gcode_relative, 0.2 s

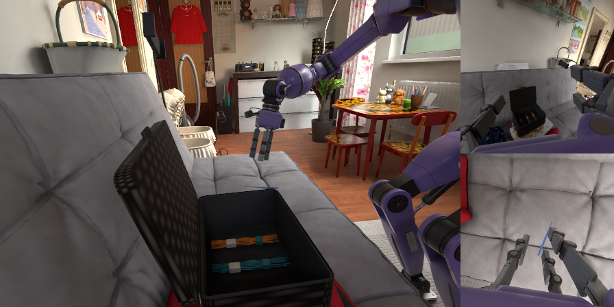R 544 -286 152, 25 16 -95, -6 -98 -19, 35. L 411 411 628, 85 -52 -7, -48 -82 32, 128. Camera 730 552 462, -8 -94 -33, -99 10 -4

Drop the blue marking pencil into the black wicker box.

T1 G91 G1 X3.3 Y-6.0 Z-42.8 A-3.5 B5.8 C-3.7 S31.5
